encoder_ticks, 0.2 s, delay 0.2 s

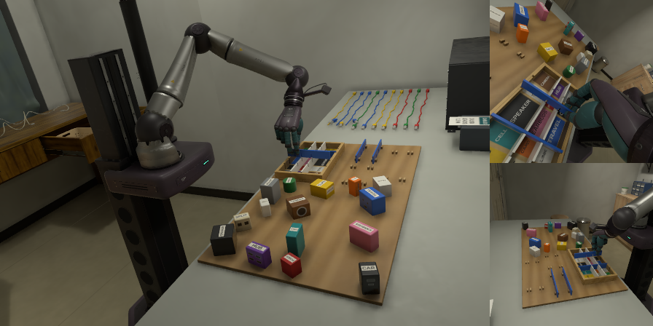R joints -81 50 -55 93 5 75 116, 423 213 849, -1 -4 -100, 4 -100 4, 0, tips 15 40 124, 23 54 125, 6 53 126, -10 41 57, -21 39 56. Torso joints 576. Base. Camera 861 -785 1300, -49 77 -40, 87 47 -17
1127,2618,1420,3106,2109,2901,3363,0,15,40,124,23,54,125,6,53,126,-10,41,57,-21,39,56,576,0,0,2048

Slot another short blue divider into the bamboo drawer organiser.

1133,2623,1426,3106,2113,2896,3359,0,17,57,118,22,46,122,5,44,121,-10,41,57,-20,39,55,576,0,0,2048
